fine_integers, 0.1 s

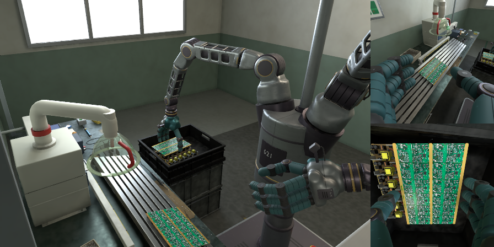R 212 -872 671, 0 -1 -100, 12 -99 1, 173, tips 0 -105 231, 37 96 235, 0 96 235, -37 96 235. L 529 250 1164, 55 -76 -35, -81 -58 0, 99, tips 0 65 232, 37 -62 234, 0 -63 234, -37 -62 234. Camera 1162 730 1749, -50 -75 -44, -83 55 1
21152,-87177,67098,31253,1851,43,17294,0,-10547,23149,3685,9588,23500,0,9578,23488,-3685,9608,23489,52945,25022,116438,19764,-10109,13769,9949,0,6522,23167,3685,-6225,23416,0,-6257,23429,-3685,-6226,23432

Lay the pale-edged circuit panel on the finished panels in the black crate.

21868,-85792,70587,31237,2266,31,19000,0,-11147,23249,3685,11189,23500,0,10718,23478,-3685,11208,23489,52944,25050,116438,19761,-10110,13770,10020,0,6567,23172,3685,-6257,23420,0,-6290,23433,-3685,-6260,23436
